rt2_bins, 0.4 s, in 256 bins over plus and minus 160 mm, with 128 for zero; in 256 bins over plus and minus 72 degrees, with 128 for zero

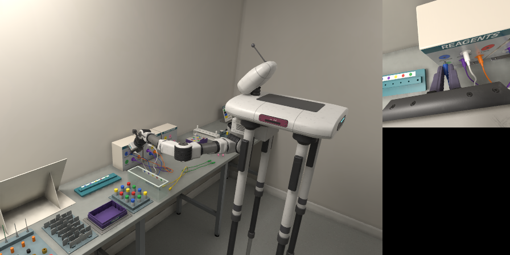R 878 255 147, 64 -2 -77, -2 -100 0, 12. Base. Camera -394 1360 966, 54 -76 -35, -80 -60 6

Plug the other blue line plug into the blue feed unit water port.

0 130 128 119 128 128 128 255 128 128 128
